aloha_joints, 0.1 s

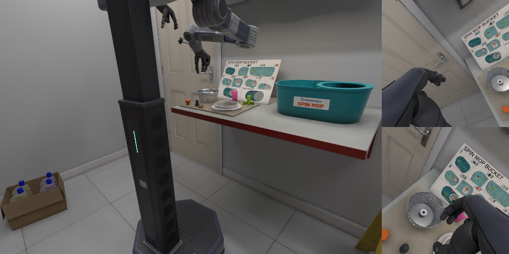R joints -1 74 -84 98 37 -96 94, 429 103 1094, 0 9 -100, 100 0 0, 41, tips 15 19 124, 24 75 125, 6 76 125, -10 40 65, -22 39 59. L joints 70 96 -34 109 90 -112 38, 388 297 1361, 0 0 -100, -100 0 0, 96, tips 15 12 123, 23 -106 124, 6 -106 125, -10 -40 66, -22 -39 59. Torso joints 719. Base. Camera -602 -667 1203, 71 61 -35, 63 -77 -6
[1.218, 1.673, -0.600, 1.903, 1.569, -1.956, 0.656, 1.00, 0.015, 0.012, 0.123, 0.023, -0.106, 0.124, 0.006, -0.106, 0.125, -0.010, -0.040, 0.066, -0.022, -0.039, 0.059, -0.022, 1.287, -1.466, 1.705, 0.642, -1.683, 1.639, 0.43, 0.015, 0.019, 0.124, 0.024, 0.075, 0.125, 0.006, 0.076, 0.125, -0.010, 0.040, 0.065, -0.022, 0.039, 0.059, 0.719, 0.000, 0.000, 0.000]

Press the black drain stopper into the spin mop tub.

[1.218, 1.670, -0.602, 1.906, 1.567, -1.955, 0.657, 1.00, 0.015, 0.012, 0.123, 0.023, -0.106, 0.124, 0.006, -0.106, 0.125, -0.010, -0.040, 0.066, -0.021, -0.038, 0.060, -0.055, 1.190, -1.556, 1.662, 0.538, -1.601, 1.719, 0.48, 0.015, 0.017, 0.124, 0.024, 0.077, 0.125, 0.006, 0.078, 0.125, -0.010, 0.040, 0.065, -0.022, 0.039, 0.059, 0.720, 0.000, 0.000, 0.000]
